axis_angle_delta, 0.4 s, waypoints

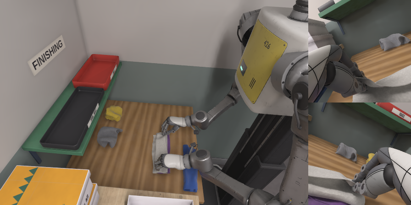R 394 -99 52, 50 15 -86, 86 -17 47, 0, tips 17 44 135, 25 54 136, 7 52 136, -11 51 131. L 416 104 50, 50 -15 -86, -86 -17 -47, 0, tips 17 -41 135, 24 -55 136, 6 -54 136, -11 -52 131. Base. Camera 437 574 885, 3 -75 -66, -100 -8 4

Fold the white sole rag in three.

right position: -0.5 0.0 -0.1; rotation: 0.69 0.67 0.29 0.1; gripper: 0.0; thumb: 0.2 2.0 -0.8; index: -0.4 -1.2 -0.4; middle: -0.1 -0.6 -0.3; ring: 0.0 0.0 0.0
left position: -0.3 -0.1 -0.1; rotation: -0.58 0.81 -0.13 0.1; gripper: 0.0; thumb: 0.3 -2.2 -0.8; index: -0.2 1.2 -0.5; middle: 0.0 0.6 -0.3; ring: 0.0 0.0 0.0
base: 0.0 0.0 0.0
